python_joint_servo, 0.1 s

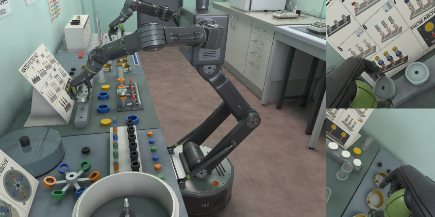R joints 61 81 -44 121 71 -77 39, 441 -353 1015, 0 0 -100, 100 -1 0, 31, tips 15 15 124, 15 79 126, 6 44 74, -10 40 66, -21 39 59. L joints 100 31 -119 83 64 -47 69, 622 160 876, 0 0 -100, -100 1 0, 44, tips 15 -18 124, 24 -77 126, 6 -76 125, -10 -41 62, -21 -40 55. Torso joints 388. Base. Camera 456 1321 1409, -16 -87 -47, -98 18 1
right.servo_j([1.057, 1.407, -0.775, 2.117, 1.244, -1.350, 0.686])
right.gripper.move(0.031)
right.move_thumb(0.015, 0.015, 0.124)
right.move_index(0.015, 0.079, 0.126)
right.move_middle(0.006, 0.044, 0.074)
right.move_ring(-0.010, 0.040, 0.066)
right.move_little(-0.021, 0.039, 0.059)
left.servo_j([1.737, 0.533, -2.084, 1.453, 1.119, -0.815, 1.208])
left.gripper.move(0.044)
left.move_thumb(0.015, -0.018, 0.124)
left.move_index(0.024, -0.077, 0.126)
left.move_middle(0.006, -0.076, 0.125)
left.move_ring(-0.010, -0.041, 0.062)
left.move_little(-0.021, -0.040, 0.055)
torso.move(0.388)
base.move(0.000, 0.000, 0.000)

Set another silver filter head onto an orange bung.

right.move_ring(-0.010, 0.040, 0.065)
left.servo_j([1.786, 0.546, -2.064, 1.578, 1.101, -0.880, 1.257])
left.gripper.move(0.029)
left.move_thumb(0.017, -0.039, 0.119)
left.move_index(0.023, -0.064, 0.124)
left.move_middle(0.006, -0.064, 0.122)
left.move_ring(-0.010, -0.041, 0.059)
left.move_little(-0.021, -0.040, 0.053)
